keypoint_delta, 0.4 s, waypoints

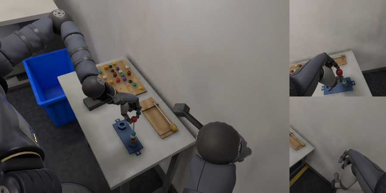R 216 511 266, 0 100 0, 78 0 62, 21, tips 16 22 106, 17 73 107, 6 44 74, -10 40 66, -22 39 59. L -1 686 510, 25 93 -26, -72 0 -69, 11, tips 15 -29 124, 15 -65 125, 7 -45 63, -10 -42 56, -22 -41 51. Base. Camera 895, 5 74 67, 100 -6 0

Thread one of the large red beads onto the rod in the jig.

R500499501505501502498501497t500501500i501500500m500500499r500500499l501499500 L500569501508499506492499491t501492497i502508497m500500500r500501501l501501501
